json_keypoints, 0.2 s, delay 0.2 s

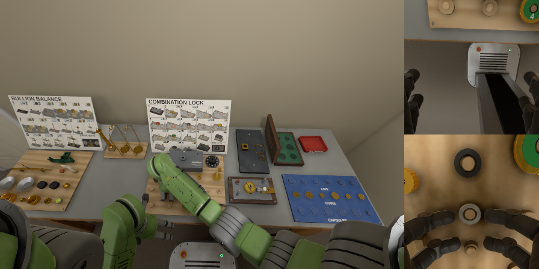R 376 158 6, 0 0 -100, -100 1 0, 32, tips 18 -25 131, 18 22 131, -18 21 130, -18 -21 130. L 188 188 120, 0 0 -100, 0 -100 0, 126, tips 18 74 147, 18 -74 147, -18 -74 147, -18 74 147. Base. Camera 106 4 797, 61 1 -79, 2 -100 0
{"right": {"points": [376.5, 158.2, 125.8, 402.2, 157.9, 5.8, 350.7, 158.3, 5.8], "thumb": [18.0, -25.4, 131.4], "index": [18.4, 22.2, 130.8], "middle": [-18.4, 21.4, 130.1], "ring": [-18.4, -21.4, 130.2]}, "left": {"points": [188.7, 188.2, 240.3, 188.5, 115.1, 120.4, 188.5, 261.2, 120.3], "thumb": [18.4, 74.0, 146.6], "index": [18.4, -74.1, 146.5], "middle": [-18.4, -74.1, 146.5], "ring": [-18.4, 74.1, 146.5]}, "base": [0.0, 0.0, 0.000]}

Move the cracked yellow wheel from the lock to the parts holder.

{"right": {"points": [377.0, 158.9, 128.9, 404.3, 158.7, 8.9, 349.6, 159.1, 8.9], "thumb": [18.0, -25.4, 130.4], "index": [18.4, 25.1, 130.8], "middle": [-18.4, 24.8, 130.9], "ring": [-18.4, -24.8, 131.0]}, "base": [-0.2, -0.1, 0.000]}
